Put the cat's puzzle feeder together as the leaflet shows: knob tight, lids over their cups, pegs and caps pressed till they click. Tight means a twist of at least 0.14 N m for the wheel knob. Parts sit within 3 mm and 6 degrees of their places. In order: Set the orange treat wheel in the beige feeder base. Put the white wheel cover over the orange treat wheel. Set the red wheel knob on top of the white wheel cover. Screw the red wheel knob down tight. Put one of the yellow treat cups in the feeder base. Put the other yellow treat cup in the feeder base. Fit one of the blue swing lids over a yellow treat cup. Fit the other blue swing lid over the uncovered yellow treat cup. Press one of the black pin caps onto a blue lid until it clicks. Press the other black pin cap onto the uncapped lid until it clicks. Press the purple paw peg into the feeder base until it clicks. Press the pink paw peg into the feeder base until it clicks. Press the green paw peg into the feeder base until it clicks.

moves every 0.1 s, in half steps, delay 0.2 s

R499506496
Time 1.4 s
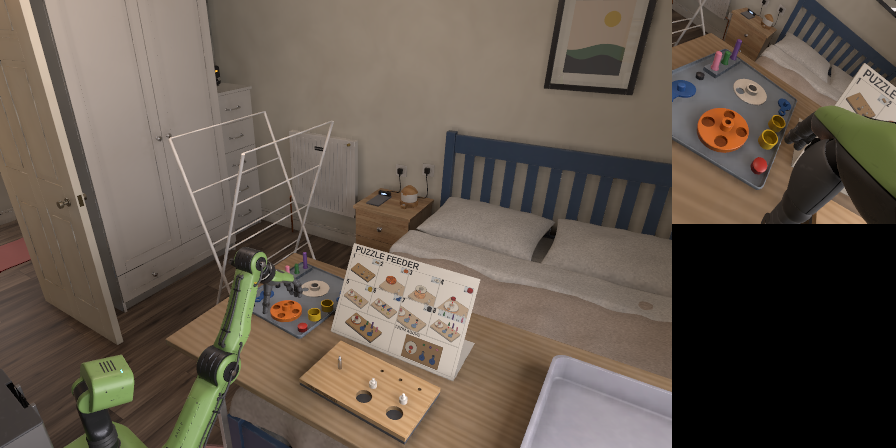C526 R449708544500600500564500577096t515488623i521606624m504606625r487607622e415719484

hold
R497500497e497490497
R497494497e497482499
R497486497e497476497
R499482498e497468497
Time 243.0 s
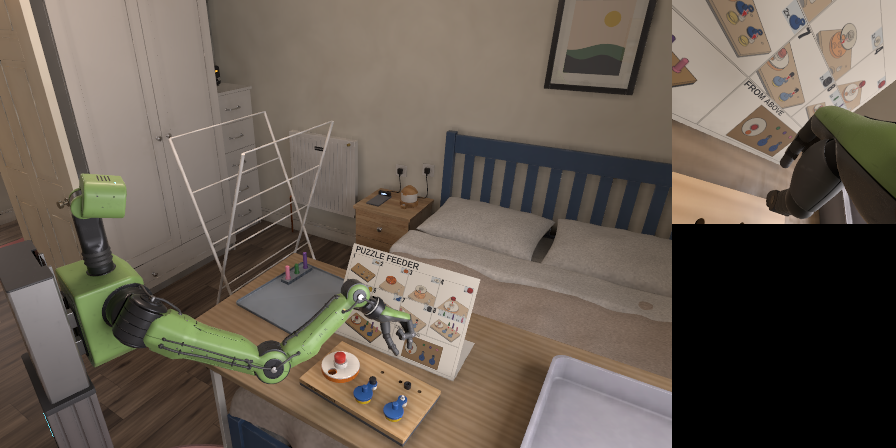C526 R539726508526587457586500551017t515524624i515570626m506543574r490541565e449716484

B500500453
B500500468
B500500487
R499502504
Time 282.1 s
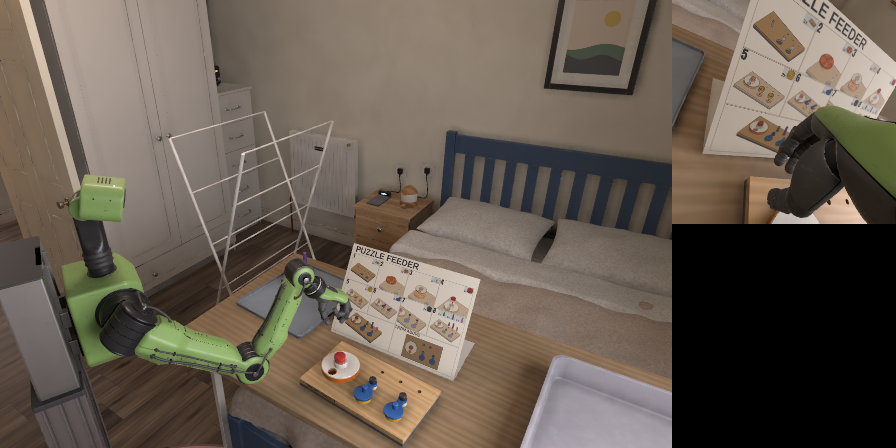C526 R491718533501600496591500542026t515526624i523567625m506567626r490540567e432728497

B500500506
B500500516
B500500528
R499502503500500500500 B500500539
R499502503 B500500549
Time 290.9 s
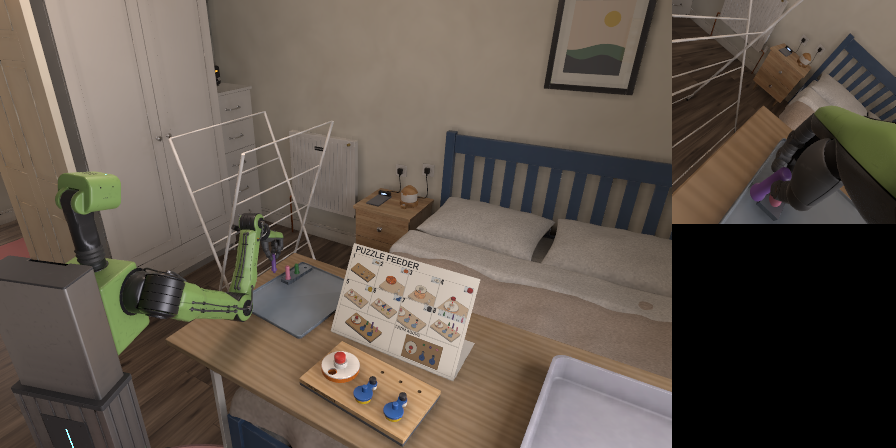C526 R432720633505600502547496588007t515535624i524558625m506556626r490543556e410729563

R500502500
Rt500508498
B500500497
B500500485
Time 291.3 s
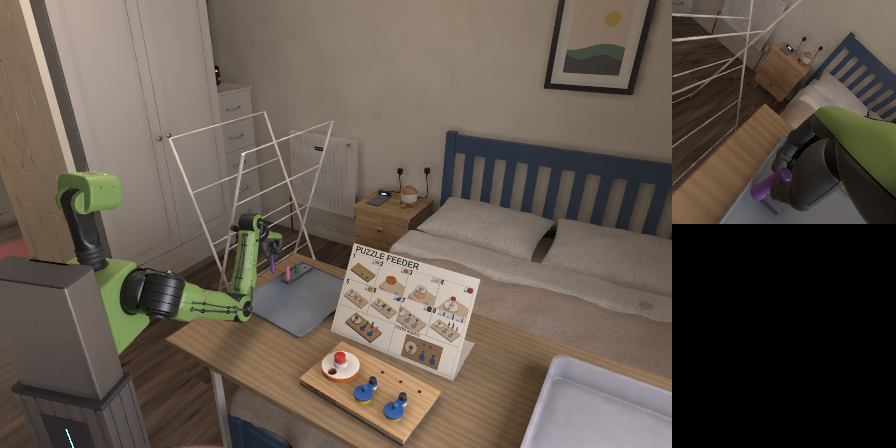C526 R431721632505600501547497588008t514534624i523558625m506556625r490543556e410729562

B500500469
R503502497 B500500453
B500500442
B500500435
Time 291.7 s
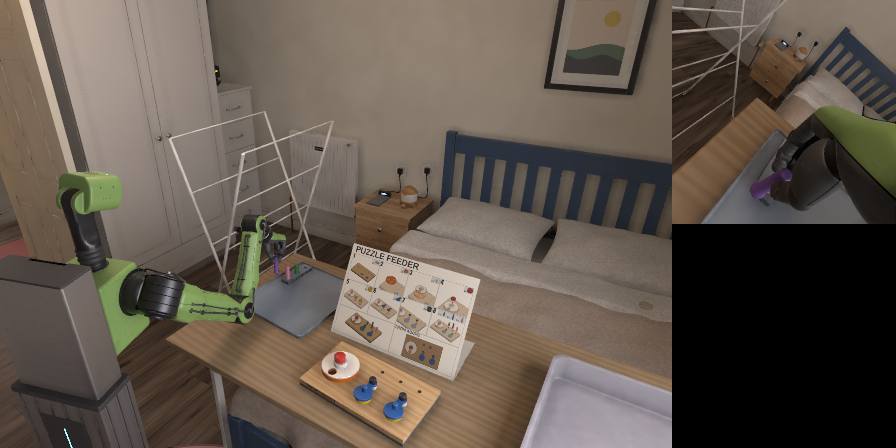C526 R437721628505600501551497586008t514534624i523558625m506556625r490543556e413729559

R500502500 B500500432
B500500433
R502502499500500500500 B500500438
B500500448
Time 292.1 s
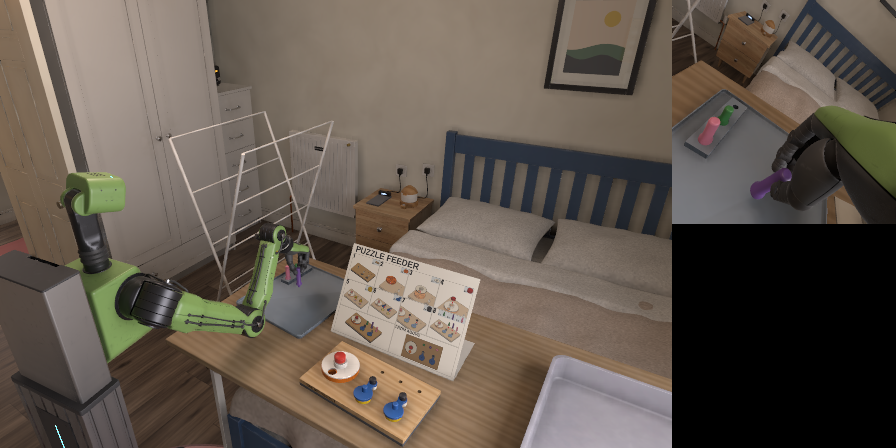C526 R461721605505600500567497574008t514534624i523558625m506556625r490543556e423729542

R498502501 B500500460
B500500475
B500500490
R499502503
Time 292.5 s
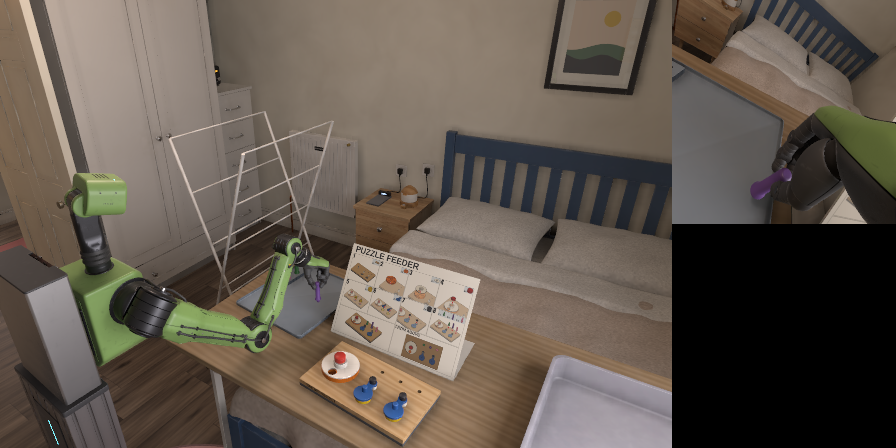C526 R477721583505600499578497562008t514534624i523558625m506556625r490543556e430729527

hold
hold
hold
R501490496
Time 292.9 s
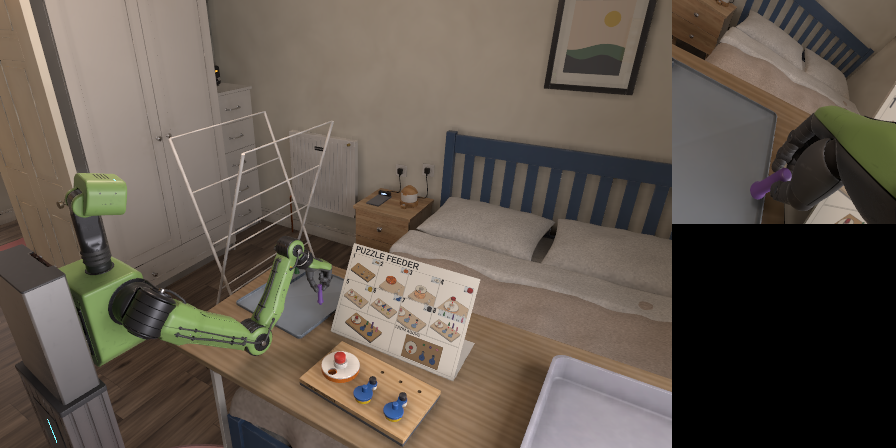C526 R478721581505600499579497561008t514534624i523558625m506556625r490543556e430729526

R502480489497500499500
R509478471499506496500
R516482454500512494500t501509497i500496499
R521490439504522494500
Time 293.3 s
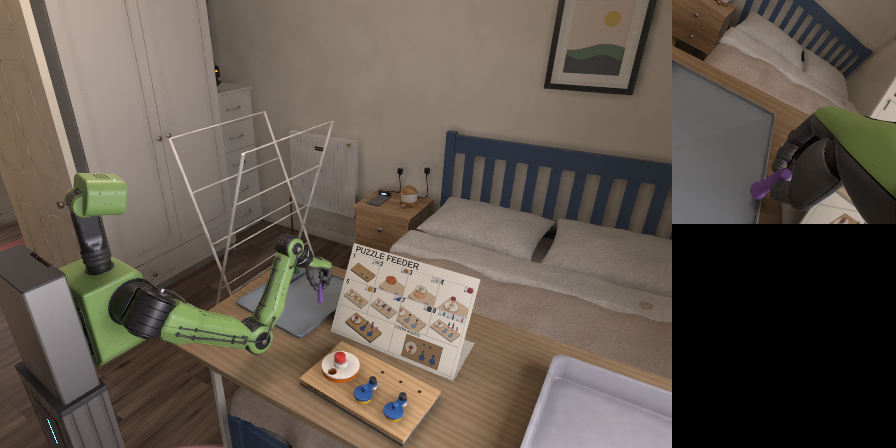C526 R478718579505600498579497561008t514534624i523558625m506556625r490543556e431728526

R522496431508530493500
R527502420508534493500
R532502412506534492500
R534502411503534490500
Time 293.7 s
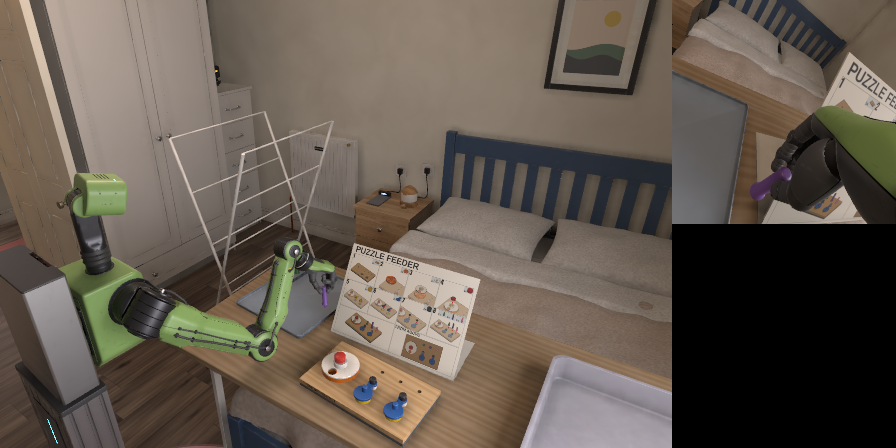C526 R483715567510600501587491548008t515535624i524558625m506557626r490543556e436729517

R535504413502534489500
R538504416502534489500
R541504419503534490500
R547502422500534494500
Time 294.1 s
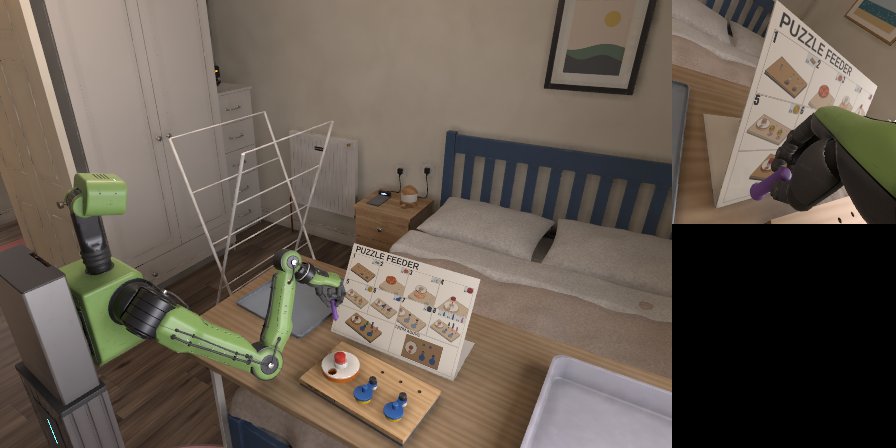C526 R490715549517598501596483523008t515535624i524558625m506557626r490543556e441731500

R554502426496534499500
R560502430494534506500
R566500430495534510500
R570500428495534510500t501510498i498495499m500495498
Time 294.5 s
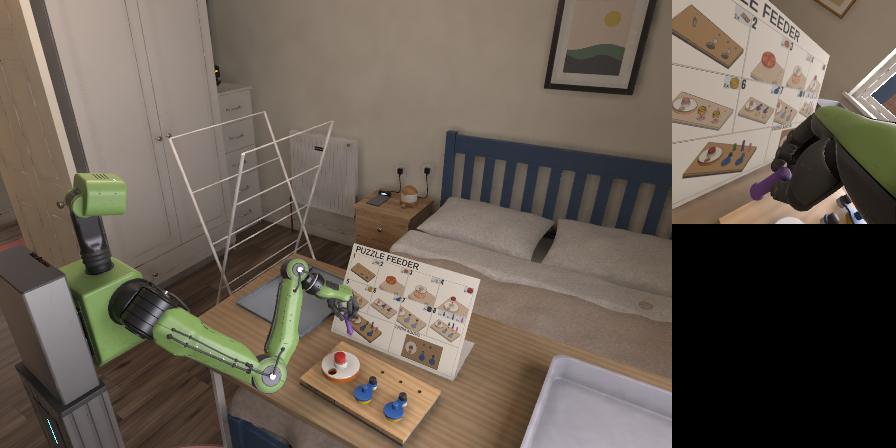C526 R501716531521598496598479497008t515535624i524558625m506557626r490543556e446726485

R573500425498532511500t502511497
R576500422500532511500t502512496i498494498m500494497
R576502422503532509500
R564504430509532507500i499493497
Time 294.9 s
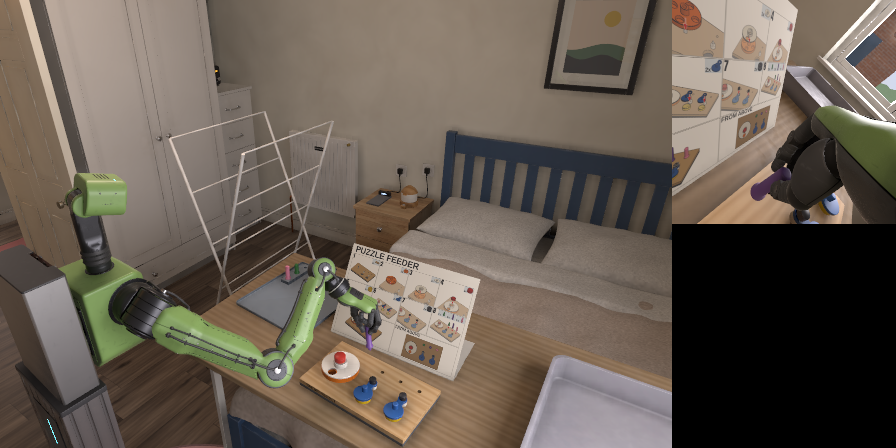C526 R516715516510599489595487473008t515535624i523558626m506557626r490543556e452717482

R553508439512532504500t501512496
R544522446509524501500
R538536457504516501500
R523538475502510499500
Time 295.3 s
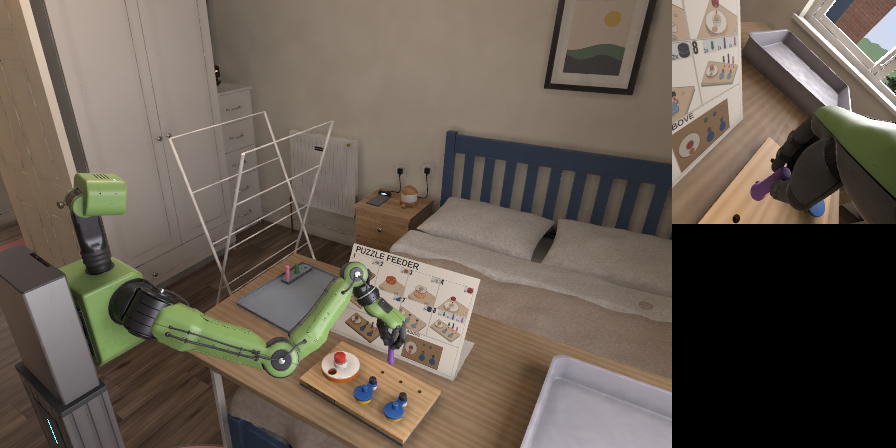C526 R531716501501600493586496449007t515535624i524558625m506556625r490543556e457708481

R506532492
R497520499499502498500t500510497i499495498m500495498
Rt500508498i499496499m500496499
hold
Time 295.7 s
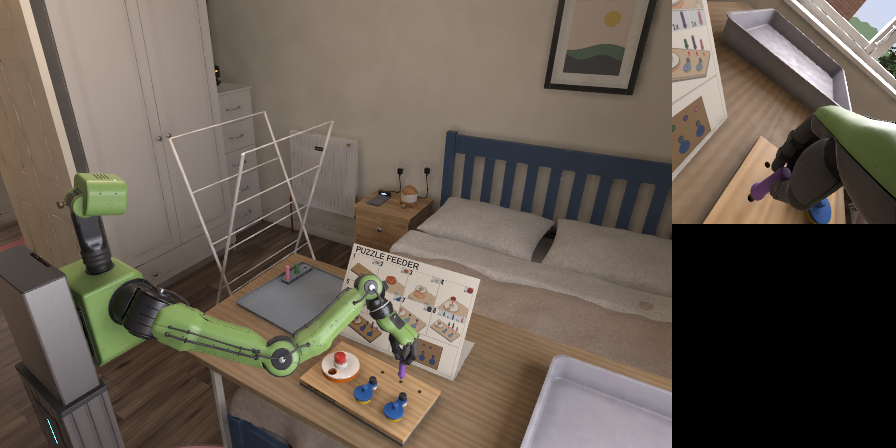C526 R537723495499600495581498442007t515535624i524558625m506556625r490543556e457707480

Rm500496498
hold
hold
hold
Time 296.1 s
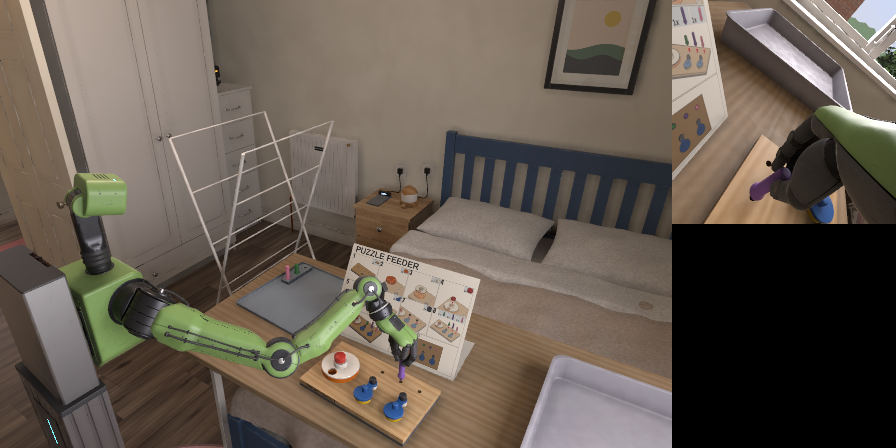C526 R537724495500600495581497441008t515535624i524558625m506557626r490543556e457708480

hold
hold
R499502496
hold
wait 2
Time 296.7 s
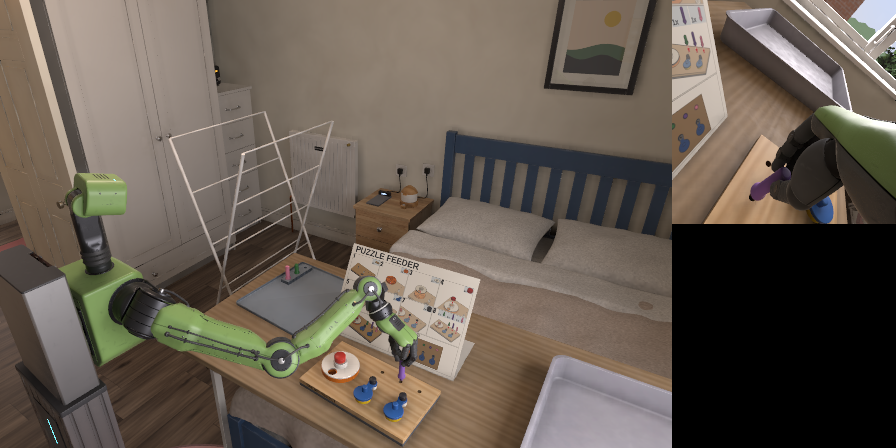C526 R537723495500600495581497441008t515534624i524558625m507557626r490543556e457708480

R497502499500502500500
R495504498502504499500
R495508498502508499500
R495510498502508499500
R497512499
R497514499500502500500
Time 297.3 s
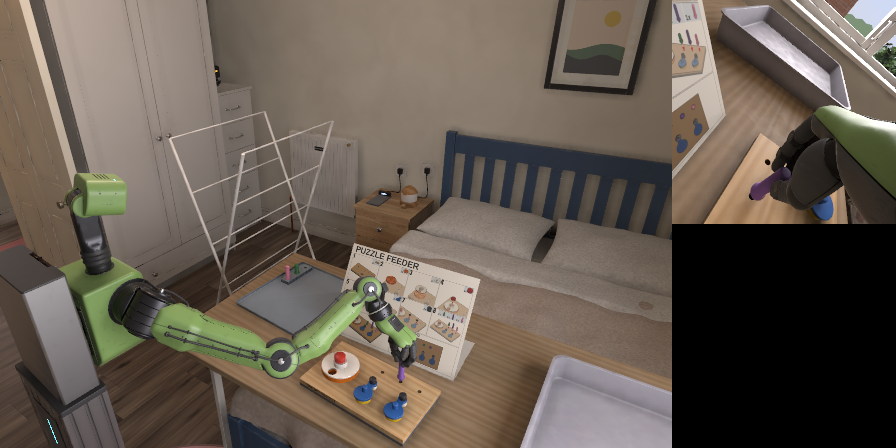C526 R536724495500600496579497439008t515534624i524558625m507557626r490543556e457708479

hold
hold
hold
hold
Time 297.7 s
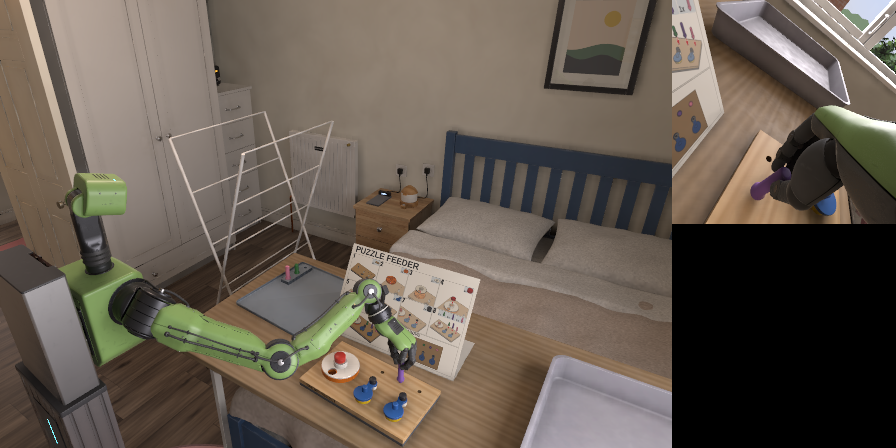C526 R536726495500600496578497437008t515534624i524558625m507557625r490543556e456709479

R500508500t501511496i499494498m500495498
R500514500500502500500t502518493i498491496m499491496
R498518501t502523490i498488495m499489494
R498522501t503527488i497486494m499486493
R500524500501502502500t504530486i497484494m499485493
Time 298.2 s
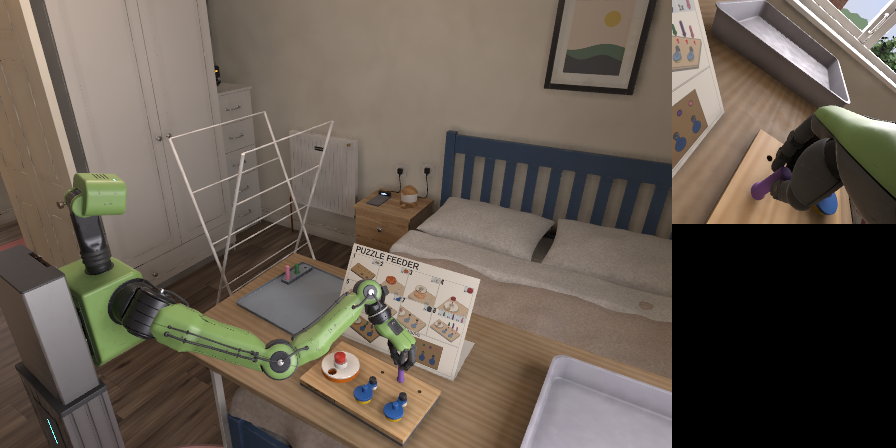C526 R536727495501600497577497436007t515535624i523558625m506556625r490543556e456709479

R500528500501502502500t504531485i497483493m499484492
R501530504
R501530504t503531485
Rt501530486i495485494m495485492
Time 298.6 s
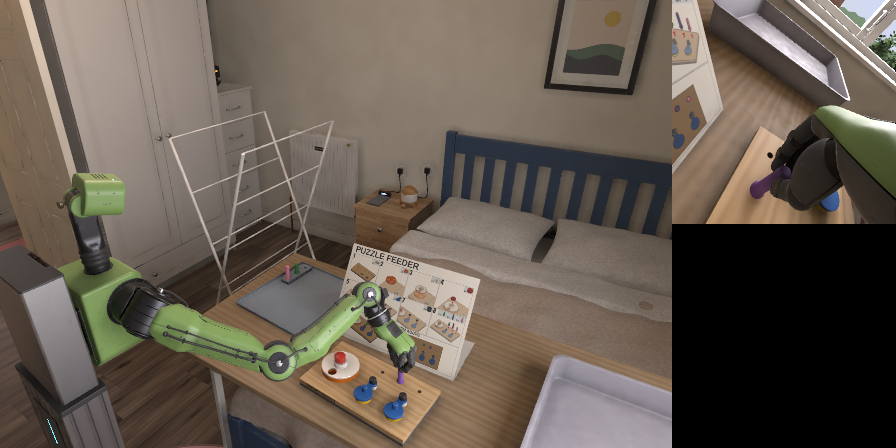C526 R536729494501600497576497435006t517536624i525558625m509556625r490543556e456710479

Rt501528488i495486495
Rt502526489m497486493
Ri497485494
hold
